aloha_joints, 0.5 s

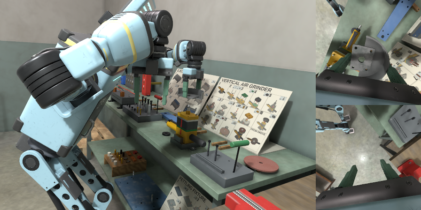R joints 157 78 -93 122 -63 115 -40, 344 -382 258, -1 -1 -100, 100 0 -1, 68. L joints 132 18 -83 87 -78 101 -149, 514 54 202, 0 -1 -100, 64 77 0, 96. Torso joints 386. Base. Camera 379 -1048 407, -2 97 -24, 100 3 7
[2.297, 0.319, -1.453, 1.514, -1.363, 1.761, -2.605, 0.87, 2.743, 1.359, -1.627, 2.123, -1.107, 2.007, -0.705, 0.62, 0.386, 0.000, 0.000, 0.000]

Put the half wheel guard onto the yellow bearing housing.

[2.248, 0.054, -1.387, 1.206, -1.471, 1.800, -2.993, 0.78, 2.738, 1.362, -1.630, 2.127, -1.110, 2.001, -0.706, 0.62, 0.388, 0.000, 0.000, 0.000]
